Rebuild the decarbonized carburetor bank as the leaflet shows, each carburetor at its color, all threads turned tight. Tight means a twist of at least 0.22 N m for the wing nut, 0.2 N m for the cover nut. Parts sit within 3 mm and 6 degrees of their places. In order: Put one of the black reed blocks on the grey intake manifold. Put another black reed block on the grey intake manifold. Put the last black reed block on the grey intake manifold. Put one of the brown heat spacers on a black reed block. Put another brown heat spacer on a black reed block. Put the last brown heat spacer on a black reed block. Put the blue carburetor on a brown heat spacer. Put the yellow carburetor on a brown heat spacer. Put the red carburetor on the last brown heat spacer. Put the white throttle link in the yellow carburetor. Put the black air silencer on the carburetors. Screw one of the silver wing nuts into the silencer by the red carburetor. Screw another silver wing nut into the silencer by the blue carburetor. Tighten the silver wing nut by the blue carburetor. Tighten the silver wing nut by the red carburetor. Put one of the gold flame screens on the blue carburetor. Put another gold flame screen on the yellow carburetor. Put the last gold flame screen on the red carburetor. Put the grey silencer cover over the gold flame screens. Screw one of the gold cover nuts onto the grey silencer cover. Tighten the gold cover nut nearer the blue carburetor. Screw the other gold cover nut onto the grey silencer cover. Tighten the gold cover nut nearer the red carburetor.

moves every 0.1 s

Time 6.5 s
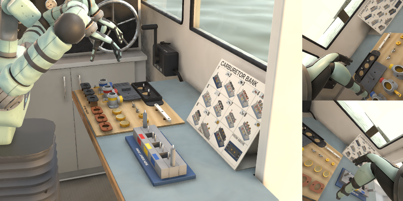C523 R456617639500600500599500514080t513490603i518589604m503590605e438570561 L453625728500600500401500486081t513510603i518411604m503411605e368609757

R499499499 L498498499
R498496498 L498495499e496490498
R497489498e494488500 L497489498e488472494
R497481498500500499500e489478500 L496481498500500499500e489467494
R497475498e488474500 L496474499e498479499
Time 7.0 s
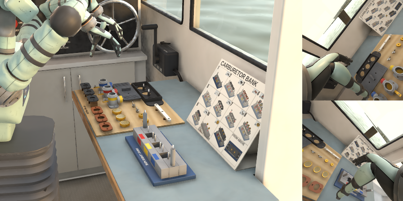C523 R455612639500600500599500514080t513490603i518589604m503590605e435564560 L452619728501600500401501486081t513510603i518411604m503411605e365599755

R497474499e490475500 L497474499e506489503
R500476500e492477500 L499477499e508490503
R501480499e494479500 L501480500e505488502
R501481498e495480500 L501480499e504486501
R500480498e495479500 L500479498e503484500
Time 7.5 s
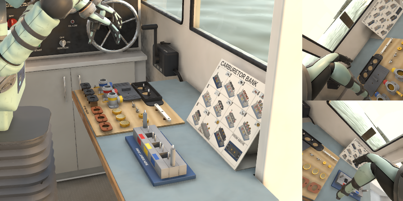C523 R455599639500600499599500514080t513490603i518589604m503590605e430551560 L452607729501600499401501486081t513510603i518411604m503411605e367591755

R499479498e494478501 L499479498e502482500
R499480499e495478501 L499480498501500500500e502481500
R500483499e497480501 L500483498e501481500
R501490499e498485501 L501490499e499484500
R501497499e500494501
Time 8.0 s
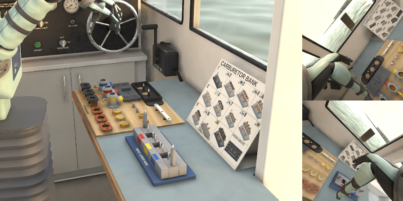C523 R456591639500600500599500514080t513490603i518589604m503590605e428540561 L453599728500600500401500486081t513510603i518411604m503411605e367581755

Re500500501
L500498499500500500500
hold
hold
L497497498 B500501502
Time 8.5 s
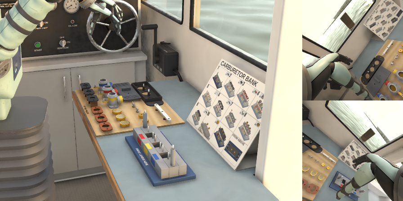C523 R456592639500600500599500514080t513490603i518589604m503590605e428540561 L453599729500600500401500486081t513510603i518411604m503411605e367581755

B500503509
R498498499500500501500 B499507520
B498511532
B497515542
R497498503500500499500 B497518552
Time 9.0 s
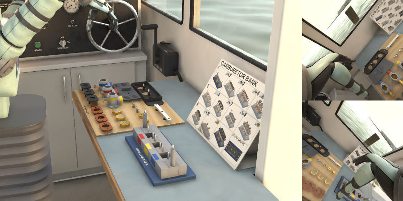C523 R452592655499600500597501525080t513490603i518589604m503590605e432540572 L439599744500600500403500475081t513510603i518411604m503411605e352581760

B496521560
B496524567
B495525572
B495526575
B495527576
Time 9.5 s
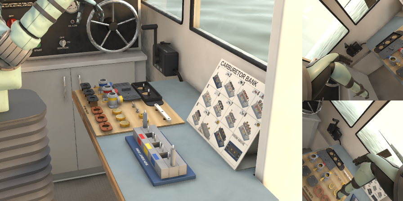C523 R434592693500600500587500550080t513490603i518589604m503590605e437540606 L397599775500600500413500450081t513510603i518411604m503411605e312581766

B495526575
B495525573
B495524569
B496522562
B497519554
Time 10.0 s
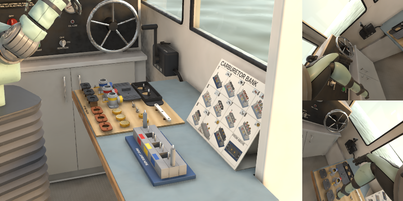C523 R407592723500600500571500571080t513490603i518589604m503590605e433540641 L350599792500600500429500429081t513510603i518411604m503411605e269581762

B497516545
B498512535
B499508524
B499504512
hold
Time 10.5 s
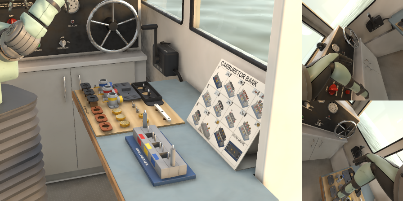C523 R395592732500600500563500577080t513490603i518589604m503590605e428540655 L332599796500600500437500423081t513510603i518411604m503411605e251581757

hold
hold
hold
hold
hold
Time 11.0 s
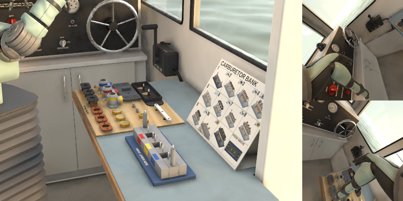C523 R395592732500600500563500577080t513490603i518589604m503590605e428540656 L333599796500600500437500423081t513510603i518411604m503411605e251581756

hold
hold
hold
Rm500499500
Ri498500500m500484499
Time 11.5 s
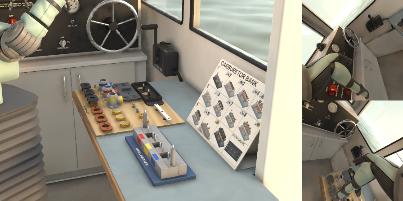C523 R396592732500600500564500577080t513490603i518589604m503589605e428540655 L333599795500600500436500423081t513510603i518411604m503411605e251581757

Ri496500500m500463488
Ri496500500m501453468
Ri497500500m502464463
Rm501484473
Rm501496488
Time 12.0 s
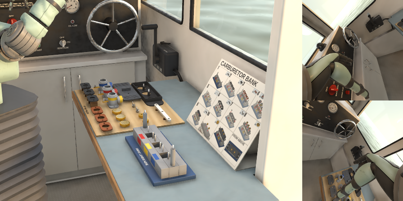C523 R396592732500600500563500577061t513490603i513589604m505537568e428540655 L333599796500600500437500423081t513510603i518411604m503411605e251581757

Rm500499494
Rm500500496
R499499498m500500497
R497501499500501503500
R494504499501502507500e503503502
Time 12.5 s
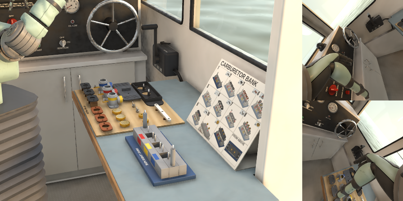C523 R394593732497600500564502577061t513489603i513589604m505537563e428540656 L332599796500600500437500423081t513510603i518411604m503411605e251581756

R490508500501503512500e504504502
R485510500501504517500e506507503
R480512500501506522500e508509503
R475512500501509527500e509511503
R470511500500512533500e510513504
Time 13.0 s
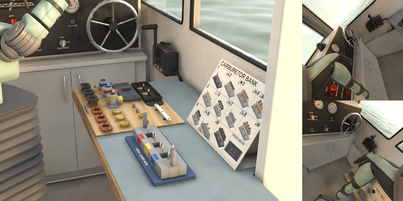C523 R382599733458591505568528568061t513489603i513589604m505537563e432544657 L333599796500600500437500423081t513510603i518411604m503411605e251581757

R467508500498515538500e512515504
R466503500495519543500e514516503
R466498501491524548500e515519504
R469491503487528552500e516521503
R475485506483531555500e516523503
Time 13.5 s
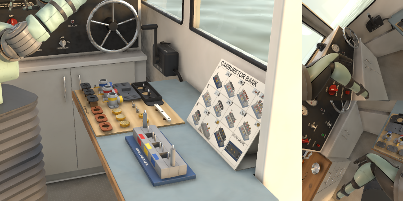C523 R362597737409529529538586532061t513489603i513589604m505537562e439553659 L333599796500600500437500423081t513510603i518411604m503411605e251581756

R483480510478533559500e517526502
R494478515473535563500e517527501
R508479519469537565500e516529501
R522484522465538567500
R535493523463538569500
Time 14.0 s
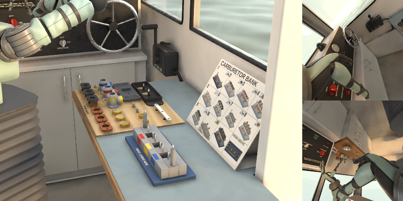C523 R367585749460472587430571491061t513489603i513589604m505537562e447566659 L333599796500600500437500423081t513510603i518411604m503411605e251581756

R545505522462538570500e515532497
R553518519463538571500e514532496
R558530512465538570500e512530494 Le500499500
R559541503468539568500e511530493
R557551494471541564500e510528492
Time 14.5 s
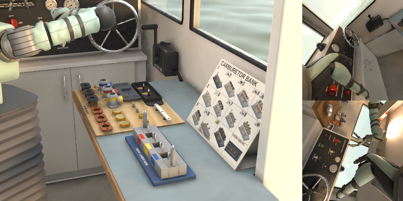C523 R400604756532539586423458548061t513489603i513589604m505537562e454582655 L333599796500600500437500423081t513510603i518411604m503411605e251580756

R554556485474543559500e508527492
R548559475477544554500e507526491
R541560466480545547500e506525491
R535556460482544539500e504523492
R529551457484542532500e504521491
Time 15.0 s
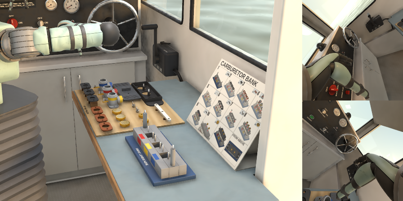C523 R422638738520592535531460586061t513489603i513589604m505537562e458596650 L333599795500600500437500423081t513510603i518411604m503411605e251580756

R524546455486540525500e503520491
R519538455488537519500e502517492
R515532457489532514500e501517492
R512526460490528510500e501516492
R509520465491524507500e500513494
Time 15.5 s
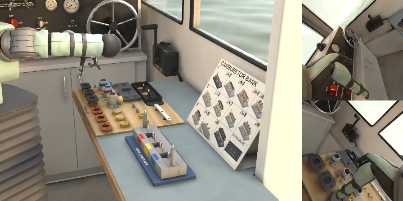C523 R430657715503600509584493554061t513489603i513589604m505537562e460606644 L333599795500600500437500423081t513510603i518411604m503411605e251580756

R507516470493519504500e500511495
R505512475494515502500e500509496
R504508480496512501500e500507497
R502505486497508501500e500505498
R501503491498505501500e500503499
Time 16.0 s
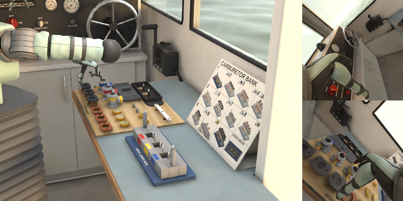C523 R432663704500600501594500533061t513489603i513589604m505537562e460611641 L333599795500600500437500423081t513510603i518411604m503411605e251580756

R501500495e499500500
Re499500500
hold
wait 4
R500498498
R500497497
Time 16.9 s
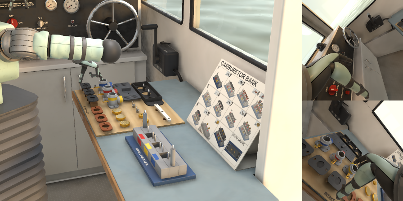C523 R432663703500600500595500532061t513489603i513589604m505537562e460610640 L333599796500600500437500423081t513510603i518411604m503411605e251580756

hold
hold
R500501499
R499508499t500506501i500495501
R499517499t500509500i500490498
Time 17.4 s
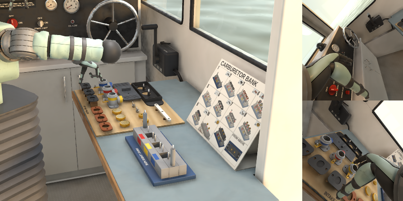C523 R432664703500600500595500532059t513491604i513587604m505537562e460612640 L333599795500600500437500423081t513510603i518411604m503411605e251580756

R500522499t500512495i500487493
R500523499t500512489
R500519498t500504494i500496494
R500514498t500503494i500498496
R500507499t500506500i500493499m500500499
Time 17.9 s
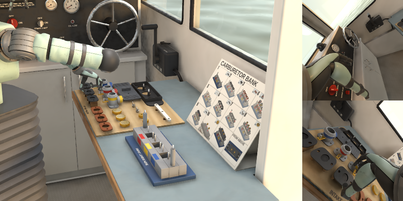C523 R432676703500600500595500532038t513505596i513573596m505537562e458620639 L333599795500600500437500423081t513510603i518411604m503411605e251580756

Rt500502497i500499498m501500500
Rt500505500i500496500m500500499
Rt501509499i501491499m500500497
Rt500498499i500502499m500500501
Ri499505499m500500501
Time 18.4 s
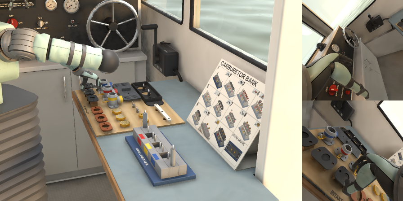C523 R432676703500600500595500532026t514513594i514565595m505537561e458620639 L333599796500600500437500423081t513510603i518411604m503411605e251580756

Rt499494499m500500502
hold
hold
hold
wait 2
R500506496500501500500
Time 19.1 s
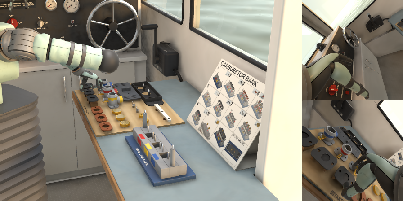C523 R432677703500600500595500532035t513507594i512572594m505537562e458620639 L333599795500600500437500423081t513510603i518411604m503411605e251580756

R501512494
R501512494500501499500
R501510496
R500510498
R500510499
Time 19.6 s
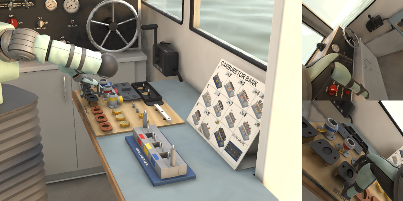C523 R433684702501600500595499531035t513507594i512572594m505537562e457624638 L333599795500600500437500423081t513510603i518411604m503411605e251580756

R500506499
hold
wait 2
Rt500504497i500495497
hold
Rt501505498i501496498
